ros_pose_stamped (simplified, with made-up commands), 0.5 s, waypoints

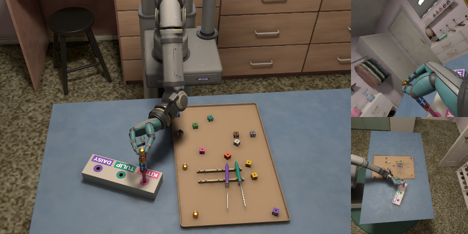R 651 -117 1013, 100 2 -4, 2 -100 0, 1, tips 12 30 103, 13 51 106, 5 38 52. Base. Camera 1356 -87 1852, -70 6 -71, 8 100 0
pose: {position: {x: 0.6514, y: -0.1168, z: 1.0129}, orientation: {x: -0.720, y: -0.008, z: -0.694, w: 0.009}}
gripper: {position: 0.0011}
thumb: {thumb_x: 0.0124, thumb_y: 0.0304, thumb_z: 0.1034}
index: {index_x: 0.0130, index_y: 0.0506, index_z: 0.1059}
middle: {middle_x: 0.0052, middle_y: 0.0377, middle_z: 0.0524}
base: {forward: 0.0000, left: 0.0000, turn_left: 0.000}

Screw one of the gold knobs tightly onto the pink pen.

pose: {position: {x: 0.6501, y: -0.1159, z: 1.0140}, orientation: {x: -0.718, y: 0.031, z: -0.695, w: -0.029}}
gripper: {position: 0.0000}
thumb: {thumb_x: 0.0176, thumb_y: 0.0590, thumb_z: 0.0885}
index: {index_x: 0.0199, index_y: 0.0168, index_z: 0.0857}
middle: {middle_x: 0.0052, middle_y: 0.0378, middle_z: 0.0523}
